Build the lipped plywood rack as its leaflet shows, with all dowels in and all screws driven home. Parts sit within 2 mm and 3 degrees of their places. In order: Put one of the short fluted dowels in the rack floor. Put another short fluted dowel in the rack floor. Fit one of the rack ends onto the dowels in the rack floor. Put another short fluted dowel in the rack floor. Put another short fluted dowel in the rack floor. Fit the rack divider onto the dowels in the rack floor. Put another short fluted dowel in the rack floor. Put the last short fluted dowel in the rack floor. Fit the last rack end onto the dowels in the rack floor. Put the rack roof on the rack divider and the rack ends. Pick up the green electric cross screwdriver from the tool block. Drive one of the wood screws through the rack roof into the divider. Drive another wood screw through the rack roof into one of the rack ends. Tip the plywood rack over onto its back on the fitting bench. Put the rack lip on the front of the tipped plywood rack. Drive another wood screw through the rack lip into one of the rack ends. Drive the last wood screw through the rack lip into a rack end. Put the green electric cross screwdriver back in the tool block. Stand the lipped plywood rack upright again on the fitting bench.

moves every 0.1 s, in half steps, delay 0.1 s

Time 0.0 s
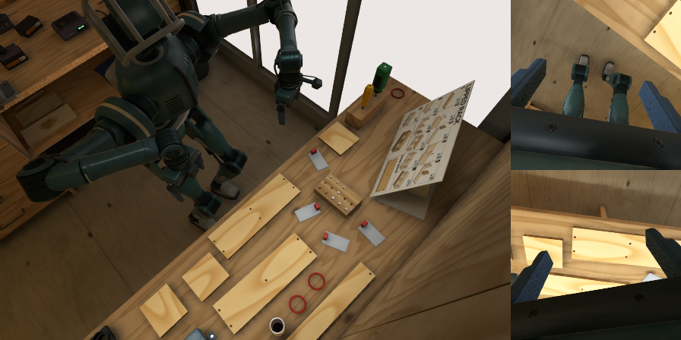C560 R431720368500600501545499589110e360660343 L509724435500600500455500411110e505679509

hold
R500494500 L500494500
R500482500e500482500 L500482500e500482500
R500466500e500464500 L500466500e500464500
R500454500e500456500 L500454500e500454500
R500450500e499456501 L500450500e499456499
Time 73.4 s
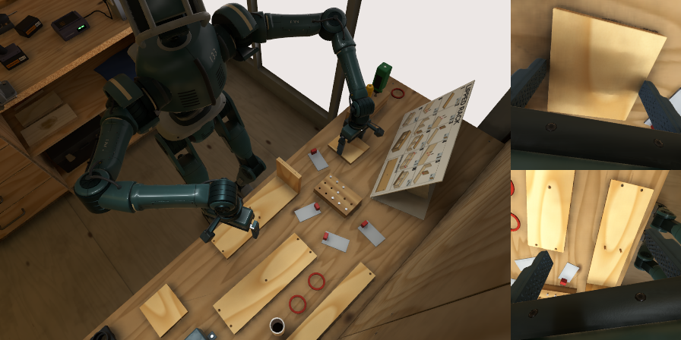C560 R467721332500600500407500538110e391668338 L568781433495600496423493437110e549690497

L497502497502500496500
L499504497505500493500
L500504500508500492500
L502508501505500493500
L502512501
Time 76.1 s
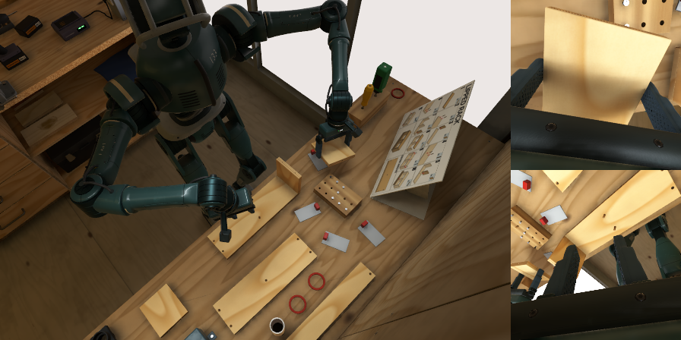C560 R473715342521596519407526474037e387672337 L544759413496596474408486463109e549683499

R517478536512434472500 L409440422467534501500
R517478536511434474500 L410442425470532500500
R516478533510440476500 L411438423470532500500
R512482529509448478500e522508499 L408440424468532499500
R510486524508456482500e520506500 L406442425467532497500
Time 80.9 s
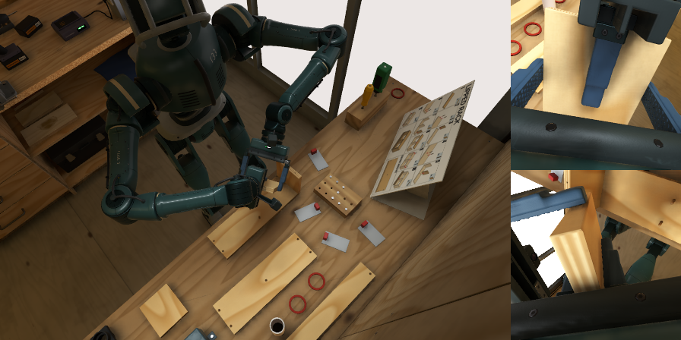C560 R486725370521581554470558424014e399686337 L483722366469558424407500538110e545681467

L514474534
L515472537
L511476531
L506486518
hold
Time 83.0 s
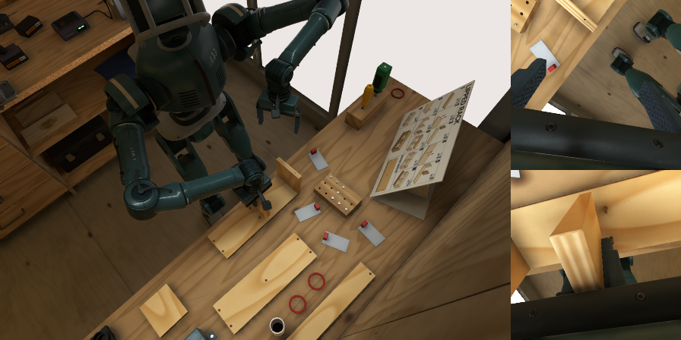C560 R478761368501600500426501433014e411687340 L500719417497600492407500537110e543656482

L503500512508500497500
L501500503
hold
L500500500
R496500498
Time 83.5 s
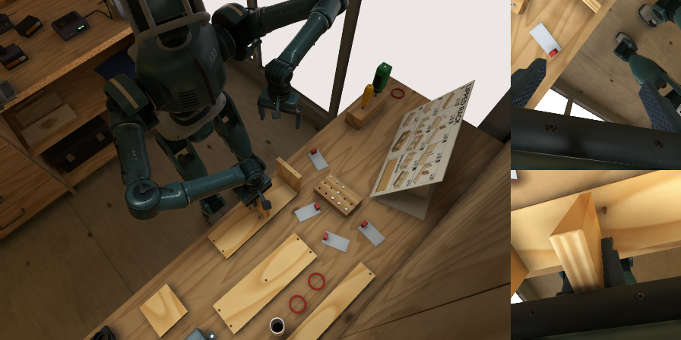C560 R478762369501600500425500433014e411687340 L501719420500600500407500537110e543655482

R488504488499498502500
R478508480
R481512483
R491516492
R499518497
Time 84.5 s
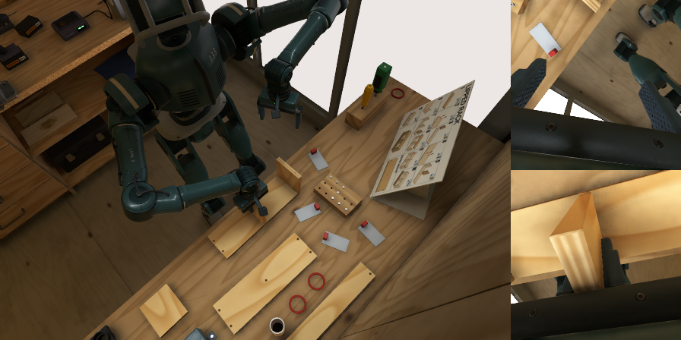C560 R475766365500600500426500432014e408688339 L500719420500600499407500537110e543655482

hold
hold
hold
hold
R498528499
R498538499
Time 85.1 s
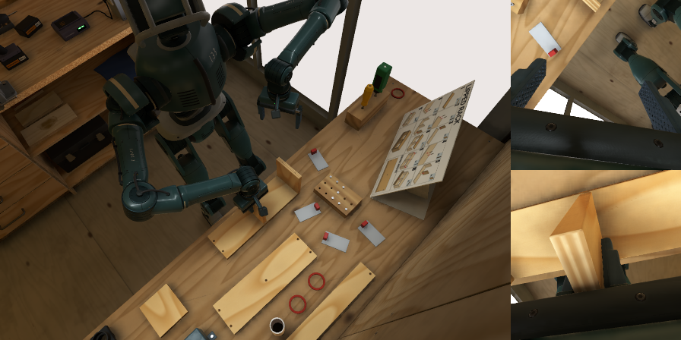C560 R475766365500600500426500432014e408688339 L500719420500600499407500537110e543655482

R498542499
R497548501
R495544502494500498500
R494542504491500492500
R494540504
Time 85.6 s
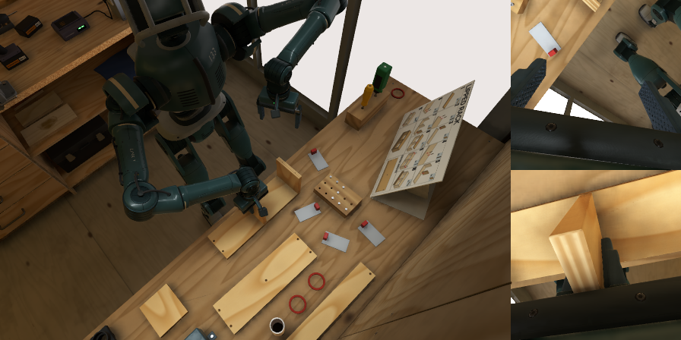C560 R475768365501600498426500432014e409689339 L500719420500600499407500537110e543655482

R495540502493500495500
R498542499503500503500
R500542496512500512500
R500542496512500512500
R499542497508502508500
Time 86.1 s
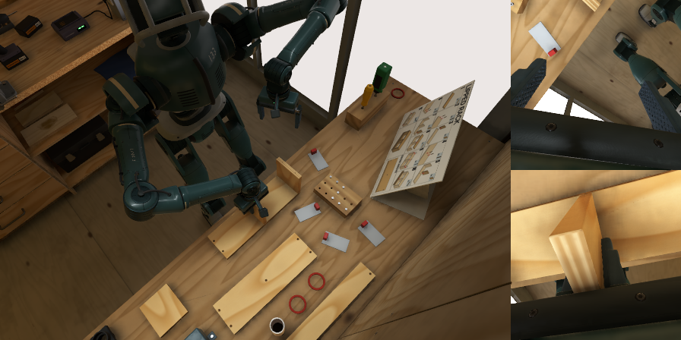C560 R475769365499600500426500432015e409690339 L500719421500600499407500537110e543655482

R496542500496502498500
R494542504487500490500e496504498
R494540504488500488500
R495542502492500492500
R499544497503500503500
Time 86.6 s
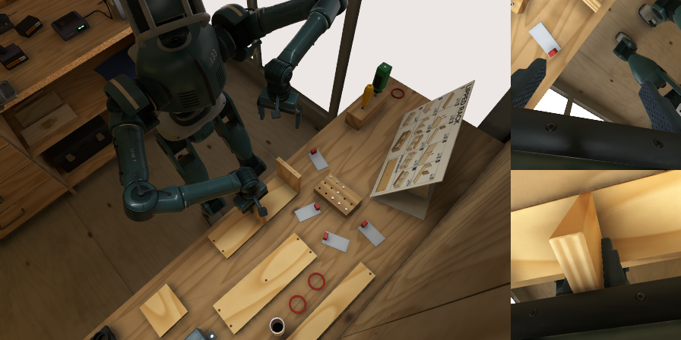C560 R475769366501600498426500432014e409688339 L501720420500600500407500537110e543655482

R502544494512500512500
R502542496509500508500
hold
R498542499503500503500
R496542500498500499500
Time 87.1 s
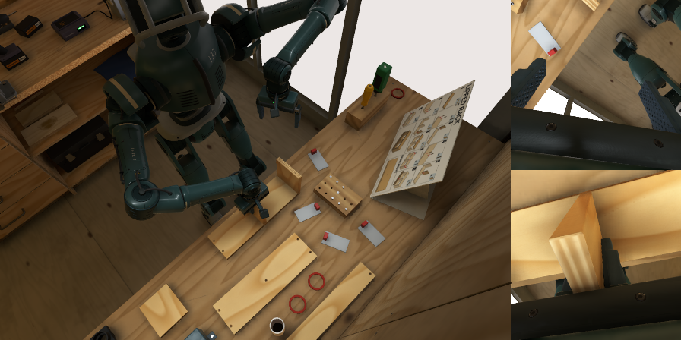C560 R475769365499600501426500432014e410689340 L500719421500600499407500537110e543655482

R497542501498500499500
hold
R498542499
hold
R498542499498500499500
R496544500493500495500
R492544503489500491500
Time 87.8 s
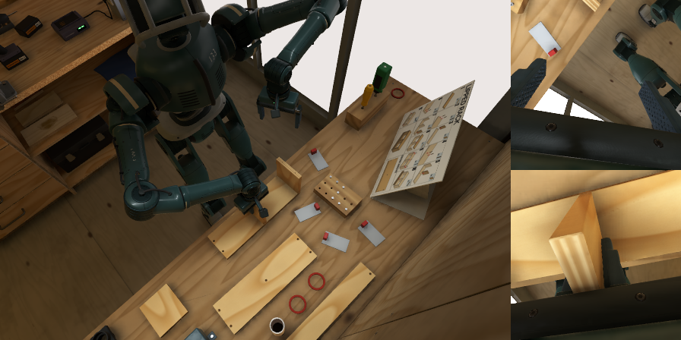C560 R475769365500600500426500432014e410689339 L500719421500600499407500537110e543655482

R492544503489500491500
R493544501492500492500
R497546497503500503500
R501546494512500512500
R500544496509500508500
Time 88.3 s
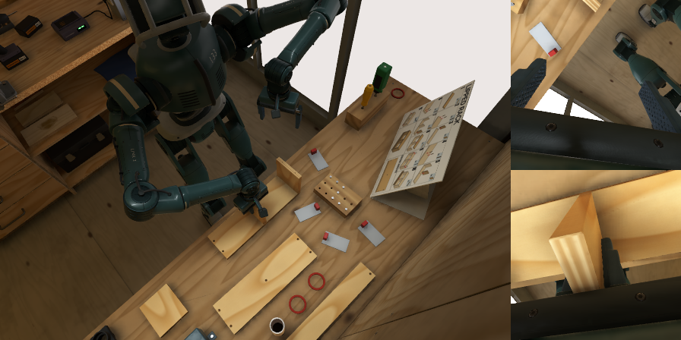C560 R475769365499600500426500432014e410689339 L500719420500600499407500537110e543655482

R497544497
R494544499496500498500
R492544503487500490500
R492544503489500491500e494510499
Re499512502
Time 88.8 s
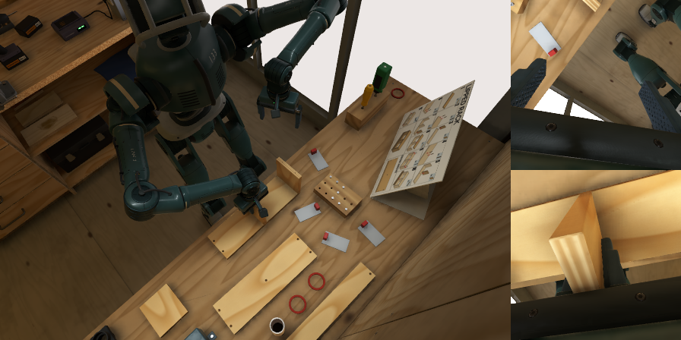C560 R475770365500600499426500432014e409689339 L500719420500600499407500537110e543655482

R497546497501500503500
R501546494512500512500
R500544496509500510500
R497544497508500508500
R494544499496500498500
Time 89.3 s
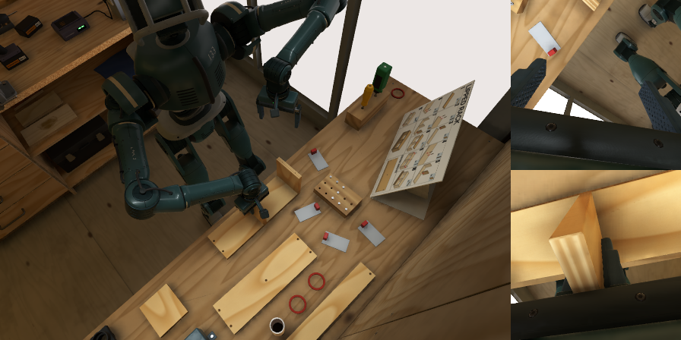C560 R475770365499600501426500432014e410689340 L500719421500600499407500537110e543654482

R492544503487500490500
R492542503489500489500
R493542501491500492500
R497544497501500503500
R501544494512500512500
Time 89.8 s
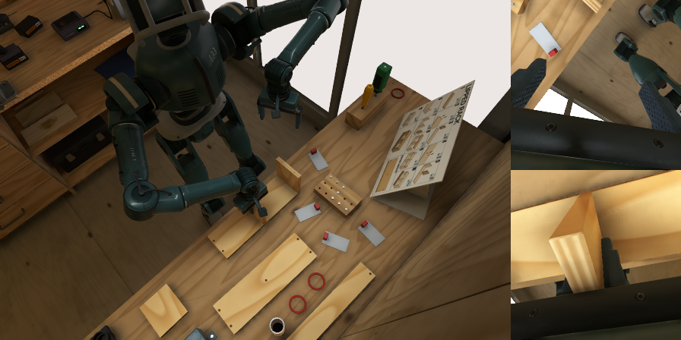C560 R475770366501600499426500432014e409688339 L500719420500600499407500537110e543654482

R500542496509500508500
hold
R496544498503500503500
R494542499500500500500e504510502
R496542500498500499500
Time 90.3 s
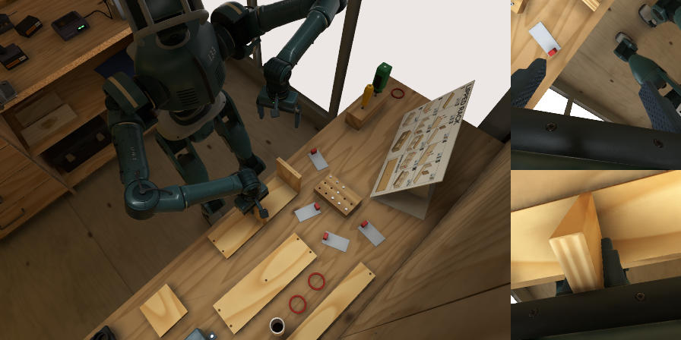C560 R475770365499600500426500432014e410689340 L500719421500600499407500537110e543654482

hold
hold
hold
R493544501493500495500
R490546502489500491500
R492546503487500490500
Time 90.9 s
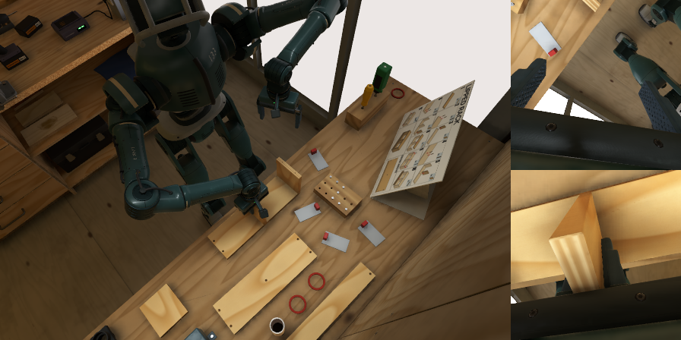C560 R475770365500600500426500432014e410687339 L500719420500600499407500537110e543655482

R493548501491500492500
R495550496501500503500
R498550495511500511500
R498548495511500509500
R498548495509500508500
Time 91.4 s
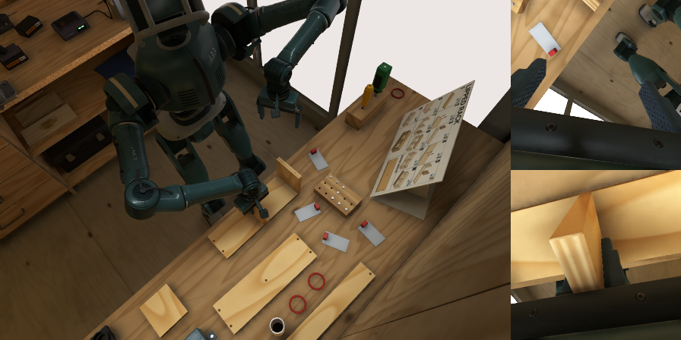C560 R475770365499600500426500432015e410688340 L500719421500600499407500537110e543655482

R494548498504500506500
R494546499500500500500
R494546499498500499500
hold
hold
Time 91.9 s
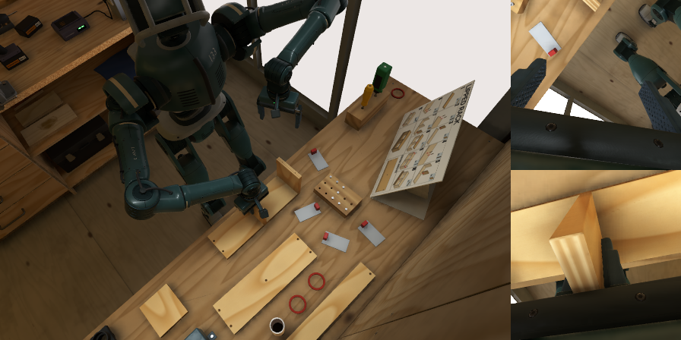C560 R475770365499600500426500432014e410687340 L500719421500600499407500537110e543655482

R496534498
R498522499
R498510499
R500502500500500500500
R500498500
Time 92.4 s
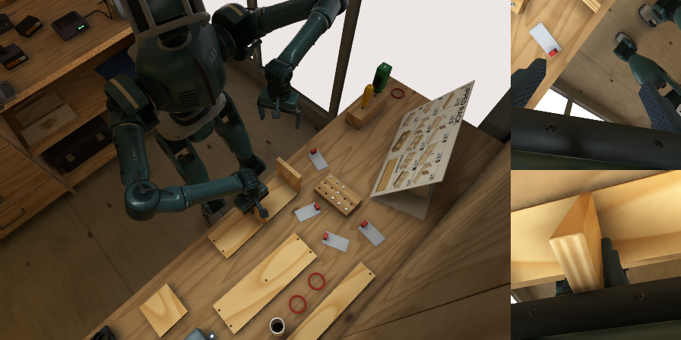C560 R475770365499600500426500432014e410687339 L501719420500600500407500537110e543655482

R500500500500500500519
hold
hold
hold
hold
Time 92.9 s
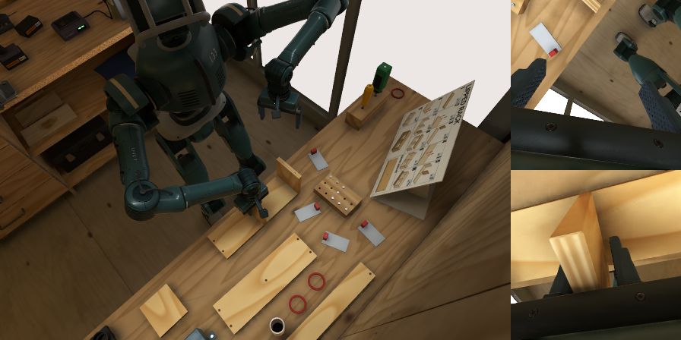C560 R475770365500600500426500432033e410687339 L501719420500600499407500537110e543655482

hold
R500498500
R500482500
R500462500
R500440500e493462497 Le500500500
R500426500
R502422501
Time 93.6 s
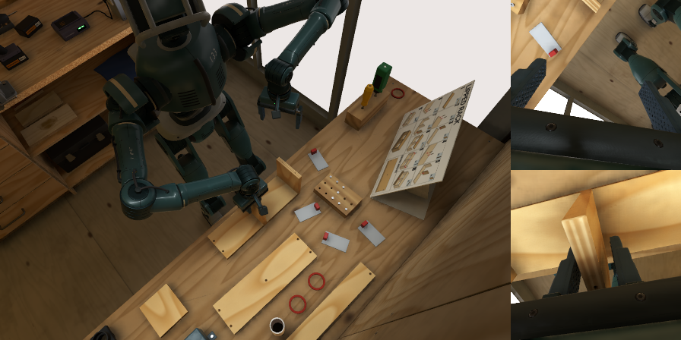C560 R475762365500600500426500432033e409683339 L501719420500600500407500537110e543655482

R500426500
R501442498
R500460500
R500482500
hold
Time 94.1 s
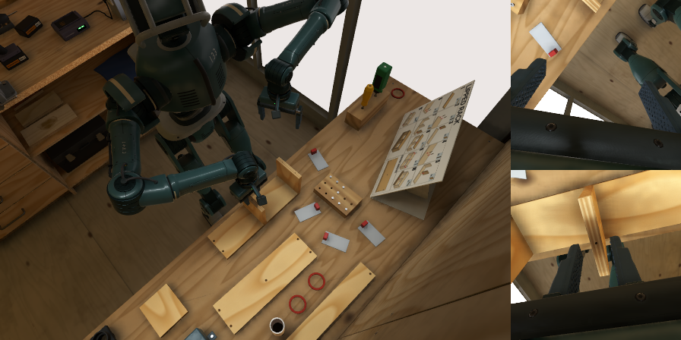C560 R475744365500600500426500432033e406674339 L501719420500600500407500537110e543655482

hold
hold
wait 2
B501497500
B502492500
R500500500 B504486500
